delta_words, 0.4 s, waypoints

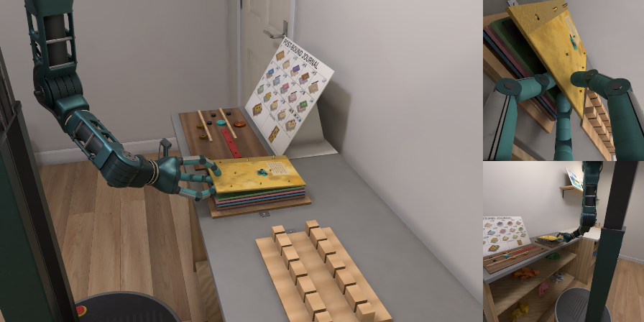R -71 562 902, 93 28 25, 37 -49 -79, 21, tips 0 -18 152, 16 10 152, -17 10 152. Base. Camera 630, 0 49 87, 100 0 0

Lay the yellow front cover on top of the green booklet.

R left 18 down 2 near 6 tipnear 1 ccw 2 tipleft 5 close 4t500503498i495497498m503498499 B500500500
